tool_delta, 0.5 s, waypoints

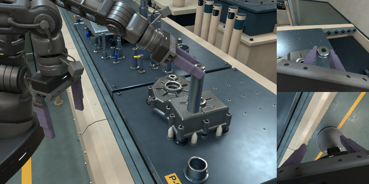R -192 414 501, 0 100 0, -41 0 -91, 110. L 170 338 625, 84 53 -10, -12 1 -99, 37. Camera 617, 0 55 83, 100 0 0

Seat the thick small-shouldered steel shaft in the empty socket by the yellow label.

R500500500500500500500 L490618522475500515463
